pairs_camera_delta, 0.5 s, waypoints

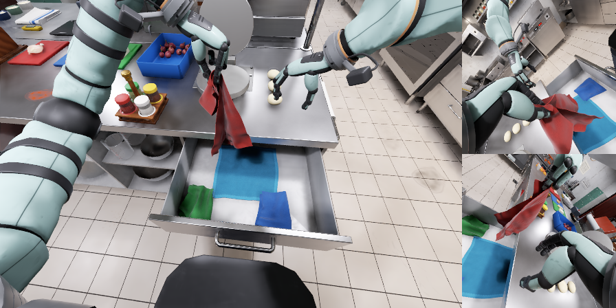R 141 -127 416, 1 57 82, -82 -46 33, 55, tips 13 6 104, 18 73 106, 4 73 105. L -35 -159 373, 2 59 81, -100 -2 4, 0, tips 13 -31 106, 14 -43 105, 6 -38 53. Base. Head 6 46. Camera 1327, -2 -57 -82

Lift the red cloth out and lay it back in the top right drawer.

R: position x=+0 y=+0 z=+0 grip=+1 thumb thumb_x=+0 thumb_y=+0 thumb_z=+0 index index_x=+0 index_y=+0 index_z=+0 middle middle_x=+0 middle_y=+0 middle_z=+0 | L: position x=-5 y=+1 z=-5 rotation rx=-7.5 ry=-4.0 rz=-10.5 thumb thumb_x=+1 thumb_y=-15 thumb_z=-5 index index_x=+2 index_y=+12 index_z=-5 middle middle_x=+0 middle_y=+0 middle_z=+0 | base forward=+0 left=+0 turn_left=+0.0 | head pan=+0.1 tilt=+0.0
